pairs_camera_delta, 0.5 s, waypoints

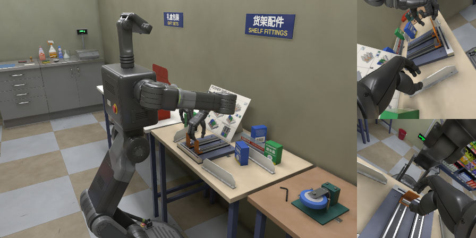R 108 99 1533, 8 95 31, -87 22 -44, 38, tips 15 20 124, 24 73 125, 6 73 125, -10 40 65, -22 40 59. L 48 21 1785, 6 94 33, -74 -18 65, 22, tips 15 -28 124, 24 -65 125, 6 -65 125, -10 -40 66, -22 -39 60. Base. Camera 786, -2 -93 -37

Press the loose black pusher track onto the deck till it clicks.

R: position x=+53 y=-37 z=+15 rotation rx=+2.3 ry=-0.8 rz=+2.0 grip=-10 thumb thumb_x=+0 thumb_y=+8 thumb_z=-1 index index_x=+0 index_y=-6 index_z=+0 middle middle_x=+0 middle_y=-5 middle_z=+0 ring ring_x=+0 ring_y=+0 ring_z=+0 little little_x=+1 little_y=+0 little_z=+1 | L: position x=+0 y=+0 z=+0 grip=+1 thumb thumb_x=+0 thumb_y=+0 thumb_z=+0 index index_x=+0 index_y=+0 index_z=+0 middle middle_x=+0 middle_y=+0 middle_z=+0 ring ring_x=+0 ring_y=+0 ring_z=-1 little little_x=+0 little_y=+0 little_z=-1
